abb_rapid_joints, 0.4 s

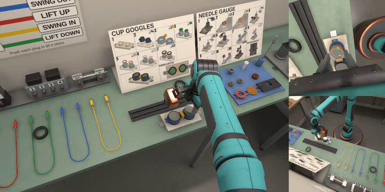R joints 20 -6 108 0 77 -113, 563 -182 73, 0 0 -100, -100 -6 0, 45. Camera 152 186 821, 56 -21 -80, -30 -95 3
MoveAbsJ [20.0,-5.6,108.5,0.2,77.1,-113.3], vmax, fine, tool0;
g_MoveTo 44.7;

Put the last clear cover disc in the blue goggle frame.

MoveAbsJ [20.1,-5.4,109.9,0.2,75.5,-113.4], vmax, fine, tool0;
g_MoveTo 38.8;
